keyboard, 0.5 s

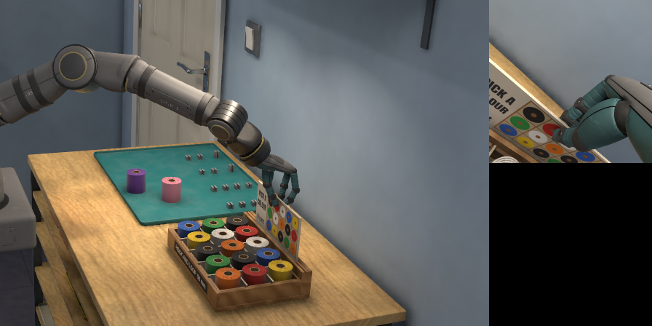R 117 652 1537, 11 99 -2, 95 -10 29, 2, tips 12 30 105, 18 42 105, 4 46 105. Base. Camera 803, 2 35 94, 100 -7 0

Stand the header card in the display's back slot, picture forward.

> z10 thumb 0 -6 1 index 0 9 1 middle 0 7 1
